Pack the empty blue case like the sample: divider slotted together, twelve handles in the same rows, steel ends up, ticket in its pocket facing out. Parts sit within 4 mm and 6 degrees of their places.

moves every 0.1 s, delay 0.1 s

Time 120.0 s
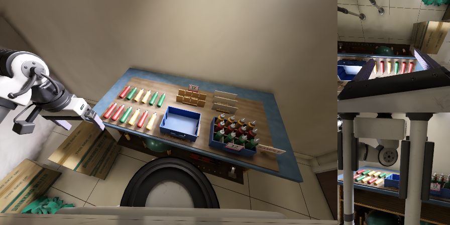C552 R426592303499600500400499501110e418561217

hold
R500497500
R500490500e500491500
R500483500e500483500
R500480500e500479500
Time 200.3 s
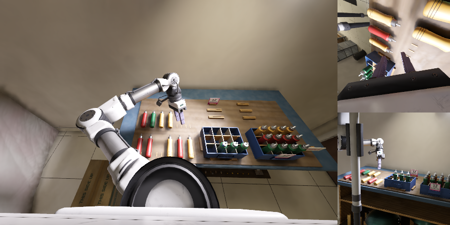C552 R512639342519587454445549568043e434588308

R450510529489472529500e508468513
R450511529489472529500e512464516
R451511529489473528500e517465517
R452512528490474527500e520474518
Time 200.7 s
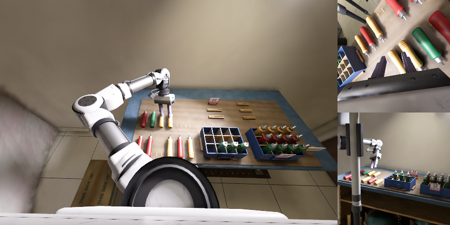C552 R491643354505583444408526530043e439575314

R455511527491477524500e521489518
R465509521494483518500e517500515
R476508514496489512500
R488505507498495506500
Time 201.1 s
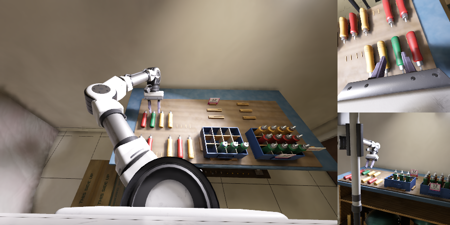C552 R475647363499577437400501503043e446573320

hold
hold
hold
R500506499
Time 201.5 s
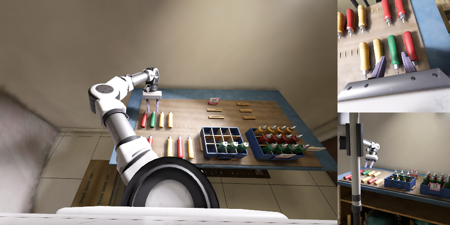C552 R474647363499577436400500502043e446574320

R500513499501501500500
R500520499
R500522500
R500520500
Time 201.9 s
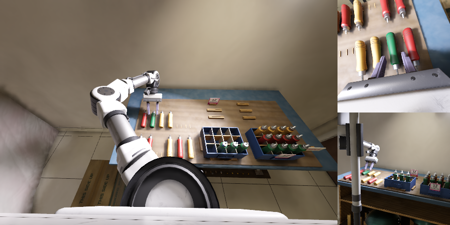C552 R474654363498577437400500502043e447578321

R500516500500500500475
R500509500
R500504500
Re501496501
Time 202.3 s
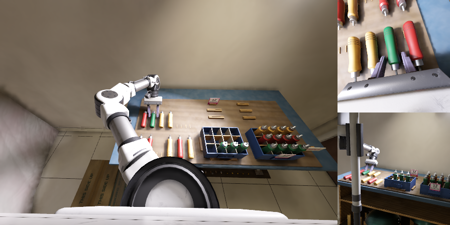C552 R474659363498577437400500502032e447581321

hold
hold
R500498500
R501491499
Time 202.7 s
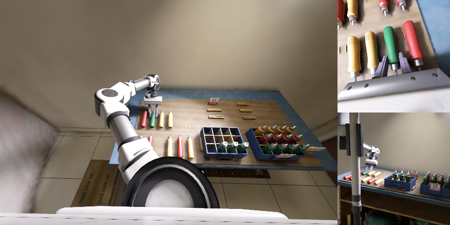C552 R474658363498577437400500502030e448580321

R502483498501501499500
R509476494503507493500
R517473488505515485500
R528472480508522478500e478485481
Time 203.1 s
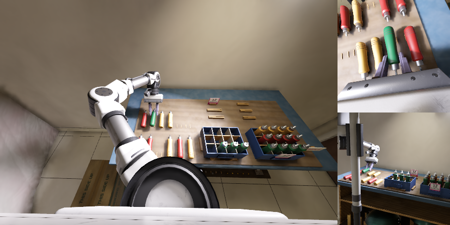C552 R478650361500580440401509513030e443575318

R536473474509526474500e476488477
R542474471510528472500e478497478
R543476470510528471500e480506479
R544478469510528471500e482511480
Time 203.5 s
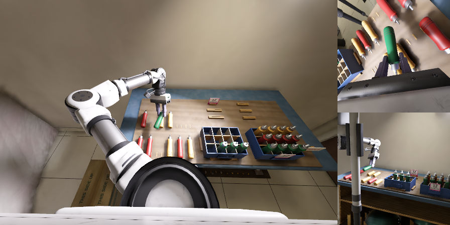C552 R494639349510586451423538552030e434573309

R544479468510528471500e486515484
R545479468510528472500e489519487
R545479468510528472500e494526491
R546481467510528471500e498531494
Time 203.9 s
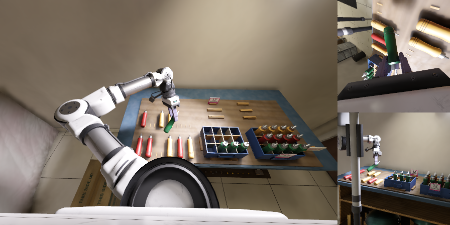C552 R513630336526586457469550581030e429579303

R546480467510528471500e501530497
R545483466510528471500e505534500
R545483466510529471500e510535504
R545484465510529471500e515537507
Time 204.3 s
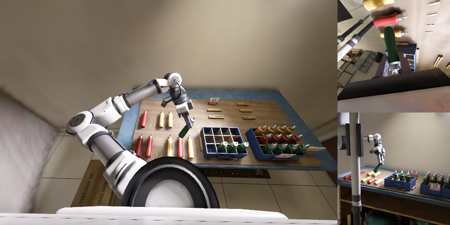C552 R531623323542579455524538589030e431593303

R545487464510528472500e520538509
R544493464510527473500e522539509
R541498466509524475500e526537509
R531503474506517482500e520528506
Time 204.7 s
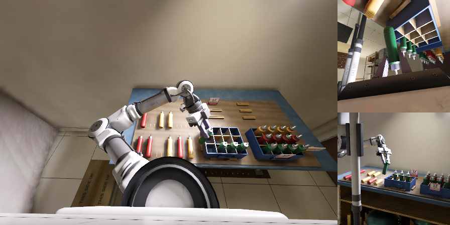C552 R550620308551568448566508575030e440609307

R520505483503509491500e512518503
R509504492501503497500e506508501
R503502497e501503500
Re499500500
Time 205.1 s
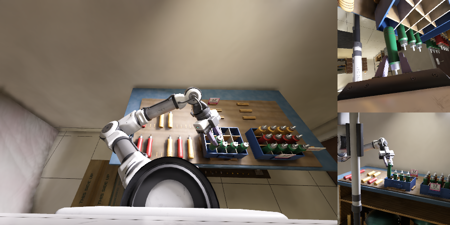C552 R555622304553565445572500569030e444613308

R499500500500500500500
hold
R500501501
R501508502
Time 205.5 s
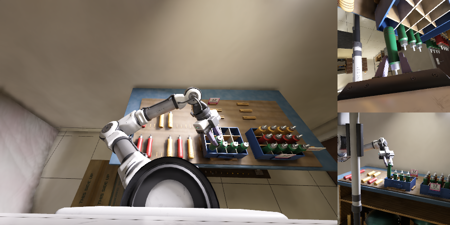C552 R555622304553565445572500569030e444613308

R501516503499499499500
R500523502
R500527501e498512489
R500528500e499510491
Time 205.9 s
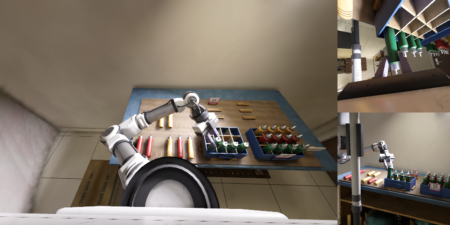C552 R555630304554564445572500570030e444618304

R500525501e499509492
R500519501e500507494
R500512500500500500510
R500506500
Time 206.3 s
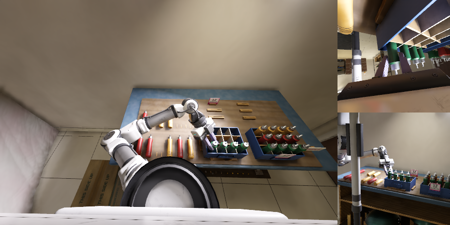C552 R555639304554564445572500570030e444622301

hold
hold
hold
hold
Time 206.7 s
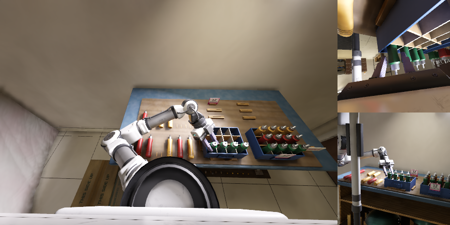C552 R555639304554564445572500570040e444622301

hold
hold
hold
hold
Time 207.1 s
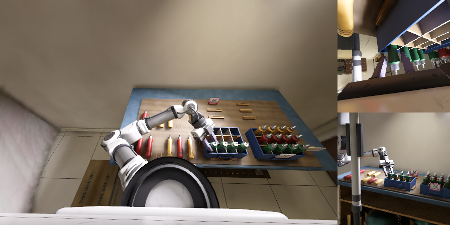C552 R555639304554564445572500570040e444622301

R495495505
R490489510
R485484515499497503500
R483484516497493507500
R481489515494485515500
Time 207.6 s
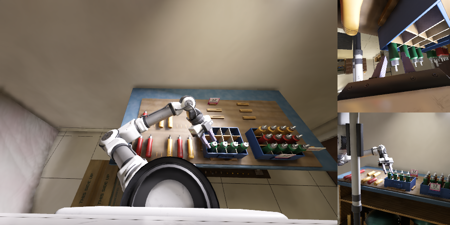C552 R551634309553565446570503572040e441617302

R480496513491478523500e484467504
R480501510489473528500e484461505
R481504508489472529500e487461506
R481506506489472529500e491463507
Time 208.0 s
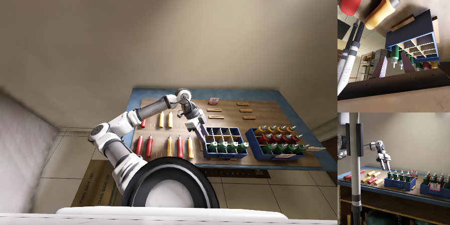C552 R543633314547575453538531587040e435603304

R481508506489472529500e494464508
R481508505488471529500e498463509
R482508504488471529503
R482509503489471529500
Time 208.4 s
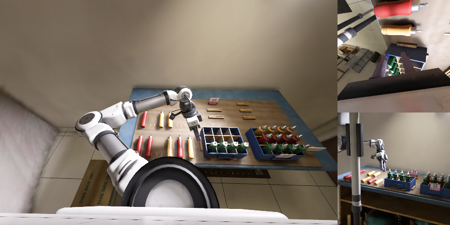C552 R535636316532584456484550585040e433588307

R481509502489472529500
R481509502489472529500
R482510502488471529500e510473513
R482510501488471530500
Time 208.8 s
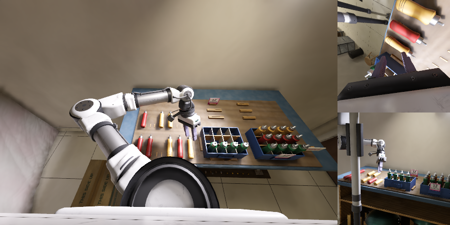C552 R527640317516586452434545560043e436577311

R481511501489472529500
R481512501489473529500
R482512501490474527500e511487509
R486510501492479522500e510490508
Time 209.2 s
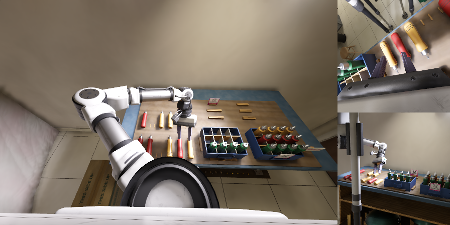C552 R519645317502581441404517520043e441571316

R490508500495485515500
R495505500497493507500
R498502500499498502500
hold
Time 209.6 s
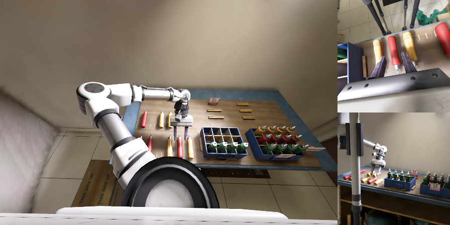C552 R516648317499577436400500502043e442570317

hold
R500506500
R500513500
R501520500
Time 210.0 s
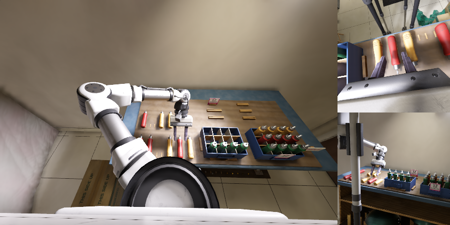C552 R516649317499577436400500502043e442571317

R501522500
R500520500
R500516500500500500474e502508502
R500509500e502503502
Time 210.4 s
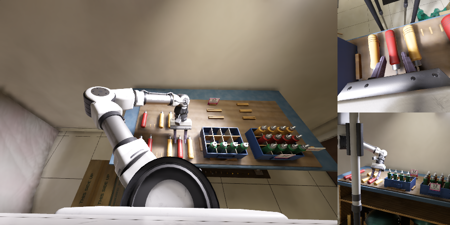C552 R516657317499577436400500502043e443576318

Re500499500
hold
R500501500
hold
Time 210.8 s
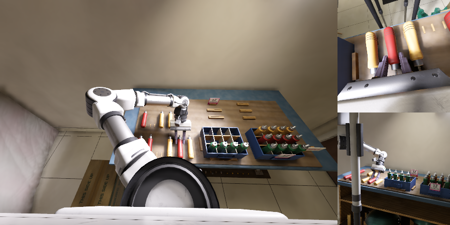C552 R516659317499577436400500502029e444576318

R500499500
R500492500501501498500
R502482501502504496500
R510470503505513488500
R519463506508521479500e495491495
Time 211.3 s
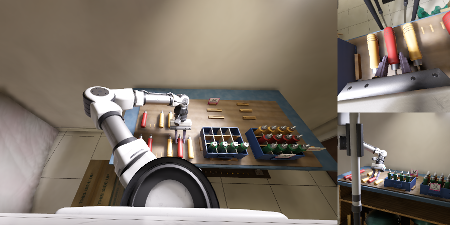C552 R516654318499578438400504506029e442573317

R528462507510526473500e497495497
R535465508510528471500
R541469507511529470500
R544473506511529470500
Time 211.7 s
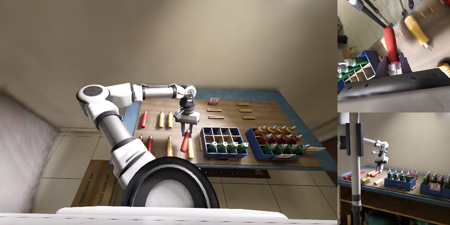C552 R529639321509585449418536545029e442574317

R545475505511529470500e513519510
R546477503511529471500e516519512
R547479501512529470500e519524512
R548481499512529470500e521529512
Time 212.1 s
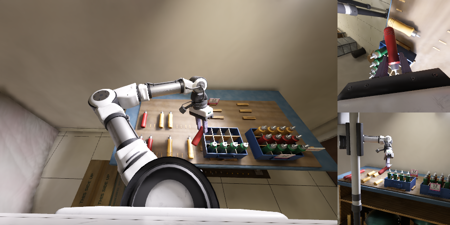C552 R548629323525586456464551578029e448583322

R548483498511529470500e524529512
R548486496511529470500e528529512
R548488494511529470500e528530510
R548490491511529470500e532531509
